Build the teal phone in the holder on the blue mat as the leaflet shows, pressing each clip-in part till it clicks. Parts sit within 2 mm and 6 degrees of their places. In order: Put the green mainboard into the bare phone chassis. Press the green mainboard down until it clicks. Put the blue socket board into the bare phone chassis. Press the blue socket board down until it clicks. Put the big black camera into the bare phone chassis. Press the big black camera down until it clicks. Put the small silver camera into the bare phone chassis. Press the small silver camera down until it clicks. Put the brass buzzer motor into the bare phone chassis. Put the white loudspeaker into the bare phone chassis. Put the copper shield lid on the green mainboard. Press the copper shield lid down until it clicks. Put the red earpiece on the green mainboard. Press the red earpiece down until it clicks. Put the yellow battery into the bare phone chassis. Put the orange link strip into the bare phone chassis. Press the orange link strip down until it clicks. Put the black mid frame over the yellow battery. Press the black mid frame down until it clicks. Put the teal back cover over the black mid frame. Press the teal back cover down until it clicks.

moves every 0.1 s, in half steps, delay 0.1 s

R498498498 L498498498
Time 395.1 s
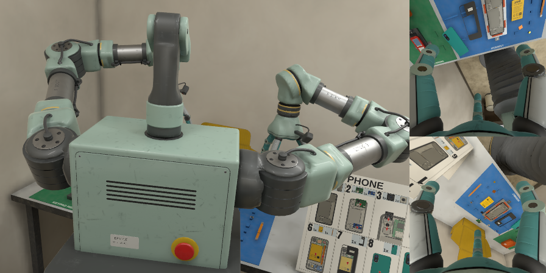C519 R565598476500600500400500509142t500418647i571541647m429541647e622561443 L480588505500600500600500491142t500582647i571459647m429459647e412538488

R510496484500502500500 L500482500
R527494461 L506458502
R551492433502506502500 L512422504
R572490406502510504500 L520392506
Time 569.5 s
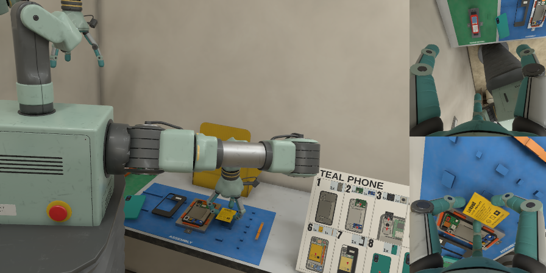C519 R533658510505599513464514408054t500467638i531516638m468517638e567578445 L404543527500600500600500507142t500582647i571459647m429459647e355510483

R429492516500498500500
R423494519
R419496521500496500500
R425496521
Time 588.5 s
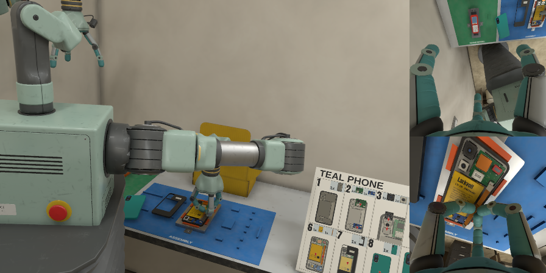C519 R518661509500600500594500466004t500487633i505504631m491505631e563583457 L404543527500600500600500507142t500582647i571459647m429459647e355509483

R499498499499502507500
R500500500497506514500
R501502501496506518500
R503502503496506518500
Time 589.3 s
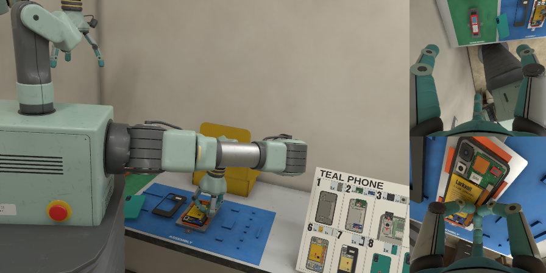C519 R518662509489599497592509463004t500487633i505504631m491505631e563583455 L404543527500600500600500507142t500582647i571459647m429459647e355509483

hold
R500500497
hold
hold
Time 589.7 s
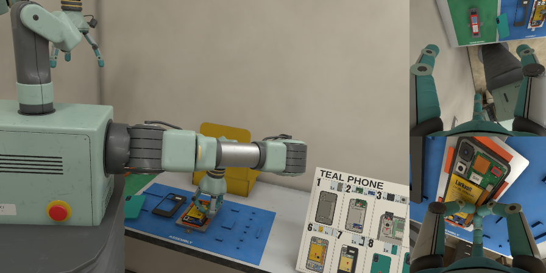C519 R518663509489599497592509463004t500487633i505504631m491505631e563583455 L404543527500600500600500507142t500582647i571459647m429459647e355509483

hold
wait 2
R499498499501500499500
R499498499504502499500
R497498500506500497500
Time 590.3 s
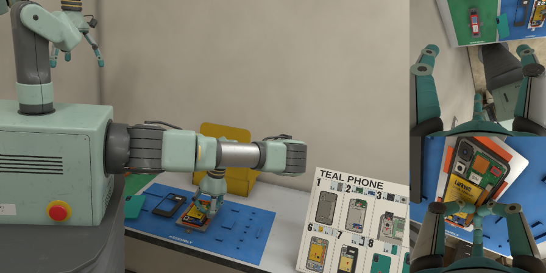C519 R518663509489599498592509462004t500487633i505504631m491505631e563583455 L404543527500600500600500507142t500582647i571459647m429459647e355509483

hold
hold
hold
hold
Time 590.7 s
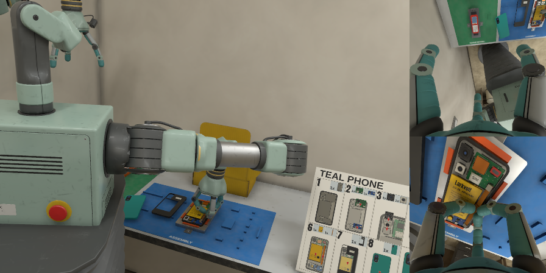C519 R518663509490600500592509463004t500487633i505504631m491505631e563583455 L404543527500600500600500507142t500582647i571459647m429459647e355509483

Ri499498499m501499499
Rt500500499i504501500m498501500
Rt500496500i509504502m494503502
Rt500495500i510505502m493504502
Ri508504502
Rt500497501
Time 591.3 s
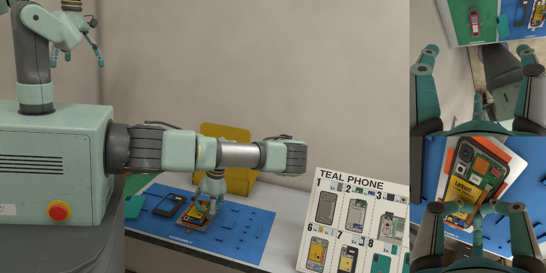C519 R518663509490600500592509463016t500483632i513508632m486508632e563583455 L404543527500600500600500507142t500582647i571459647m429459647e355509483

Rt500498501
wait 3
R500496497
R500494497
R499490499
R499484499
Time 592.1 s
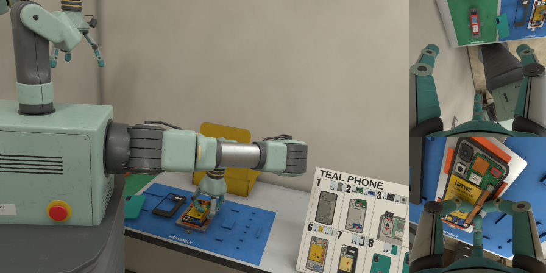C519 R518662509490600500592509463021t500481633i516509633m484509633e563583455 L404543527500600500600500507142t500582647i571459647m429459647e355509483

R499478499t500501500
R497472497
R497472497
R497476497
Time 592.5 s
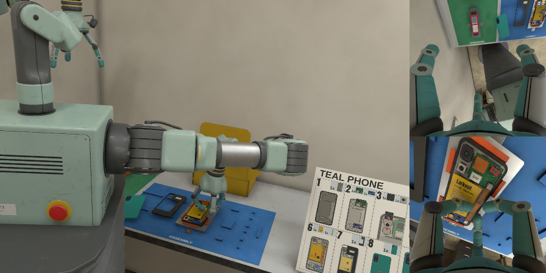C519 R518659509490600500592509463021t500482633i516509633m484509633e564582454 L404543527500600500600500507142t500582647i571459647m429459647e355509483

R499482499
R499488499
hold
hold
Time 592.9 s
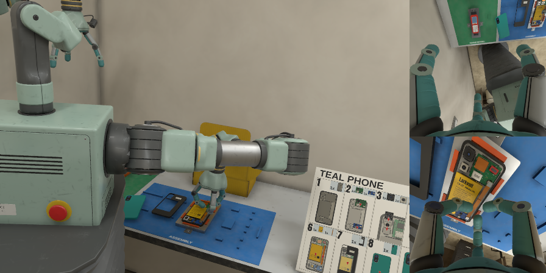C519 R518657509490600500592509463021t500482633i516509633m484509633e564581454 L404543527500600500600500507142t500582647i571459647m429459647e355509483

hold
R494496500t500496500i503502500m497502500
R492496500501500499500t500488500i510506500m489506500
R487496501500500497500t500484504i517510508m483510508
R486498500t500480512i522513514m478513514
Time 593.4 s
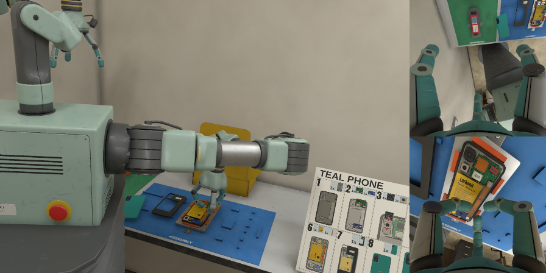C519 R518657509490600500592509463034t500474633i521512633m479512633e564581454 L404543527500600500600500507142t500582647i571459647m429459647e355509483

R484498501501498496500t500475513i524514512m476514512
R484498501501498496500t500480508
R484498501500498494500
R483496503501498493500
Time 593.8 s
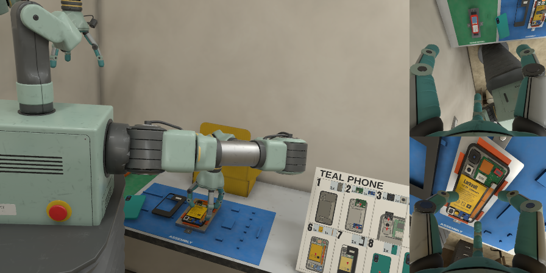C519 R515657510493600500593507464092t500447647i547527647m453527647e563582457 L404543527500600500600500507142t500582647i571459647m429459647e355509483

R480496503500498492500t500498500
R480496503501498493500
R482498501500498494500
R484500501500498494500
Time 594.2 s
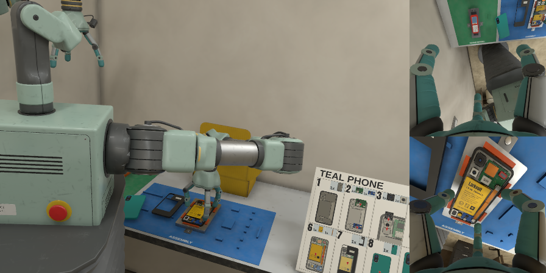C519 R513657511496600500593504464095t500445647i548528647m452528647e562583460 L404543527500600500600500507142t500582647i571459647m429459647e355509483

R486500500
R487500501499498496500
R489500500500498497500
R489500500500498497500
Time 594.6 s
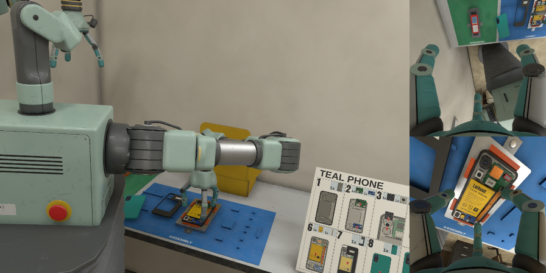C519 R511657511499600500594501465095t500445647i548528647m452528647e560584462 L404543527500600500600500507142t500582647i571459647m429459647e355509483

R492502500
R493506499
R497510497
R497514497
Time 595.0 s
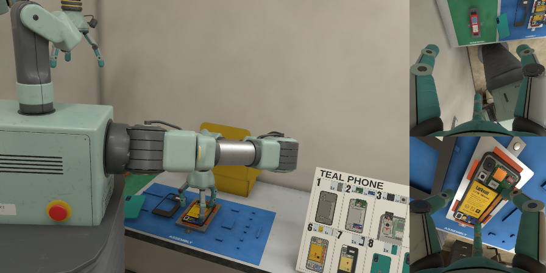C519 R510658511500600500594500466095t500445647i548528647m452528647e560585463 L404543527500600500600500507142t500582647i571459647m429459647e355509483

R499520496i500499500
R500526497m500499500
R500532497
R500538497
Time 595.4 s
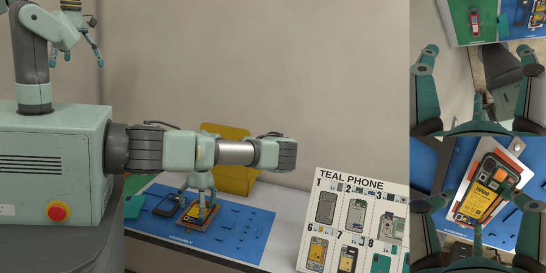C519 R510659512501600501594499466096t500445647i548529645m451529645e559585464 L404543527500600500600500507142t500582647i571459647m429459647e356509483

R500540494m501498502
R500542494i501497502m502498502
Ri501497503m502497503
R503538494i500496503m502496503
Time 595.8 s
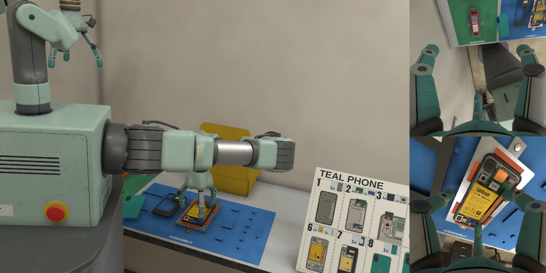C519 R510659512503600500594497466097t500445647i548529645m451530644e559586466 L403543527500600500600500507142t500582647i571459647m429459647e356510483

R503528494m502495504
R503516494i501496504
R503500494m503495504
R503488494
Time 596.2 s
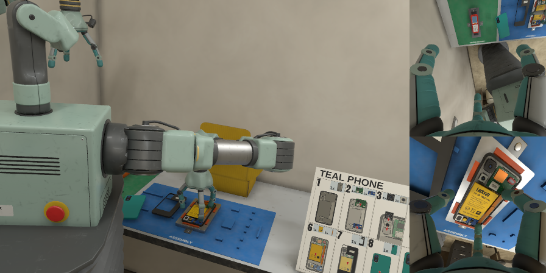C519 R510659512503600499594497466096t500445647i548528646m451529646e559585465 L404544527500600500600500507142t500582647i571459647m429459647e356510483

R501480496i501497502m502495502
R499476496
R497474497i501500500m500500499
R496478496i500502498m499503498
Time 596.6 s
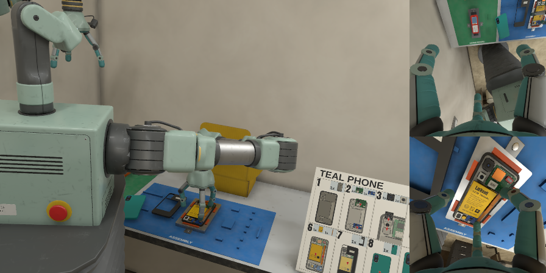C519 R510656512500600499594500466093t500445647i549525649m453524649e560584463 L405544528500600500600500507142t500582647i571459647m429459647e355509483

R497484497
hold
Ri500501499
R499496499
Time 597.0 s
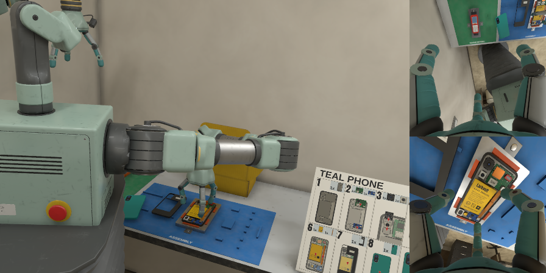C519 R510655511500600500594500466095t500445647i548527647m452527647e560583463 L404543527500600500600500507142t500582647i571459647m429459647e355509483

hold
hold
Rt500499500
Rt500491500i507505500m492505500
Rt500473497i524514497m476514497
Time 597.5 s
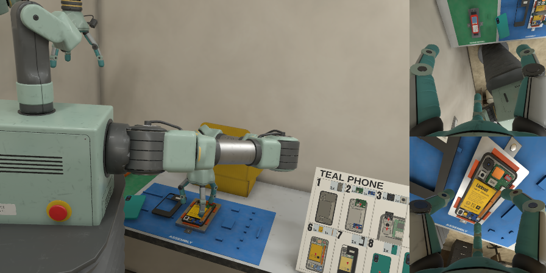C519 R510654511499600500594500466095t500444647i548528647m452527647e560583463 L404543527500600500600500507142t500582647i571459647m429459647e355509483

Rt500459488i538522488m462522488
Rt500458482i539522482m461523482
Rt500472484i526515484m474515484
Rt500487491
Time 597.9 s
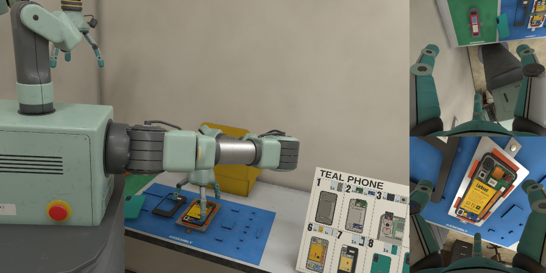C519 R510654511499600500594500466142t500399634i591552632m409553633e560583463 L404543527500600500600500507142t500582647i571459647m429459647e355509483

Rt500492493
Rt500494494m498501498
hold
R496496499t500504503i496498503m504498503
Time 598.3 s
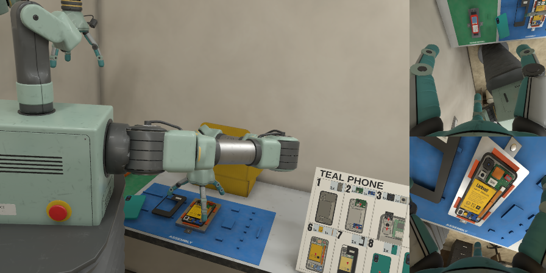C519 R510655511499600500594500466142t500391627i594554630m405555629e560583463 L404543527500600500600500507142t500582647i571459647m429459647e355509483

R483498506t500505504i495497504m505497504
R466498514i495497503m505497503
R443498525501500501500t500505504i496498502m505497503
R423498533503500503500t500511506i489494507m511494507
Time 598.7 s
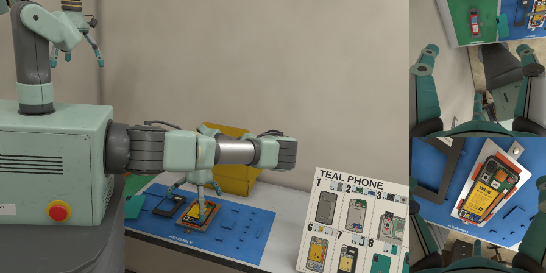C519 R505655514499600500594501466142t500397632i588551634m412551634e558585467 L404543527500600500600500507142t500582647i571459647m429459647e355509483

R404498542503500506500t500503503i499500501m501499501
R389500547503500506500i501501499
R384500550501500507500t500497498i504502497
R387500547503500506500t500499499
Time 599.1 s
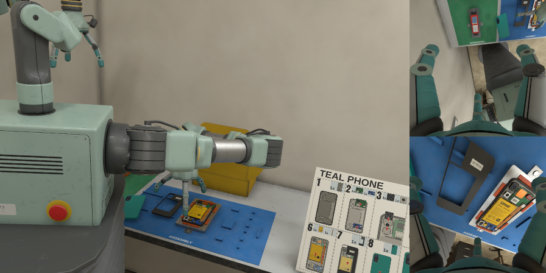C519 R491655520496600501594504466142t500399634i586550635m413550635e550589479 L404543527500600500600500507142t500582647i571459647m429459647e355509483

R399502543503500506500
R415506536
R438512525503500503500
R459518515
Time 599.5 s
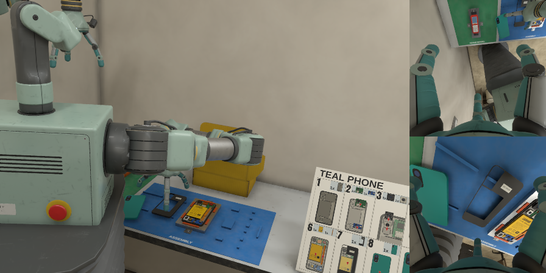C519 R477656527494600502594506466142t500399634i587550634m413550635e540592489 L404543527500600500600500507142t500582647i571459647m429459647e355509483

R479518507
R490512501
R496506499
hold
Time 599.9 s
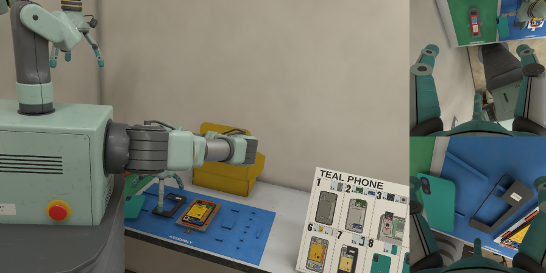C519 R474659528494600502594507466142t500399634i587550634m413550635e538594491 L404543527500600500600500507142t500582647i571459647m429459647e355509483

hold
hold
R499502499
R499508499
R499514499
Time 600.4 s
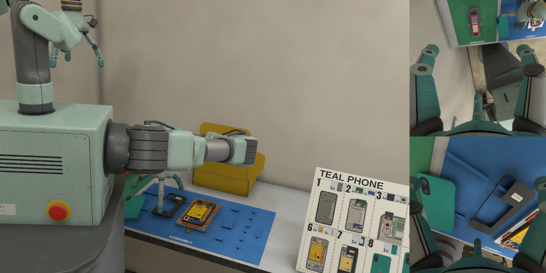C519 R474660528494600502594507466142t500399634i587550634m413550635e538594491 L404543527500600500600500507142t500582647i571459647m429459647e355509483

R499518499499500501500
R499520499
R499518499
R499514499
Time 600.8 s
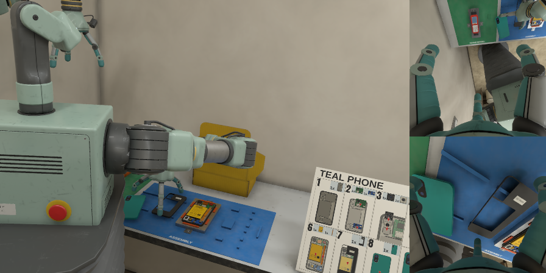C519 R474663528493600502594507466142t500399634i587550634m413550635e537596490 L404543527500600500600500507142t500582647i571459647m429459647e355509483

R499508499
hold
hold
hold
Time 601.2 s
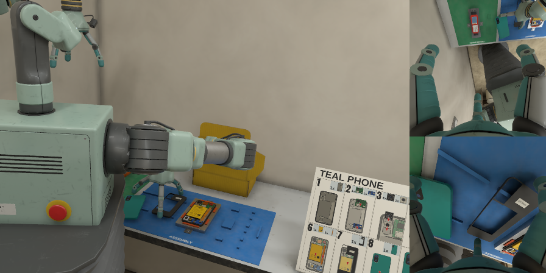C519 R474664528493600502594507466142t500399634i587550634m413550635e537597490 L404543527500600500600500507142t500582647i571459647m429459647e355509483

Rt500504503i496498503m503499502
Rt500512509i490494509m510495508
Ri490494508
Rt500504503i495497504m505497504
Ri496499502
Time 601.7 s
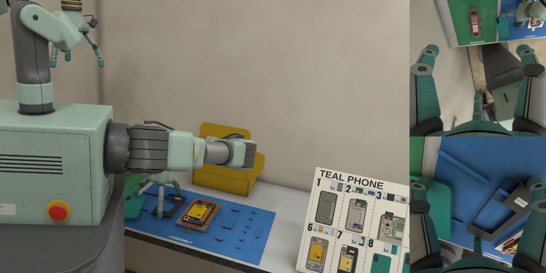C519 R474664528493600502594507466142t500409642i582546640m417547639e537597490 L404543527500600500600500507142t500582647i571459647m429459647e355509483

Rt500501500i492497504m508497504
Rm508497504
hold
hold
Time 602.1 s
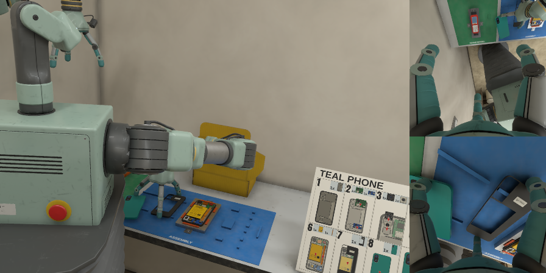C519 R474664528493600502594507466142t500410641i582545640m418545640e537597490 L404543527500600500600500507142t500582647i571459647m429459647e355509483

hold
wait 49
R499492499
R499486499
R500476497
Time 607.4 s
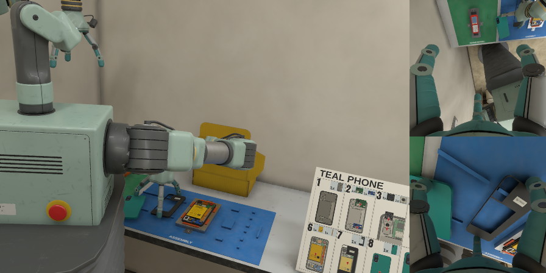C519 R474664528493600502594507466142t500410642i582545640m418545640e537597490 L404543527500600500600500507142t500582647i571459647m429459647e355509483

R500470497
R506464494
R514464492
R527466485
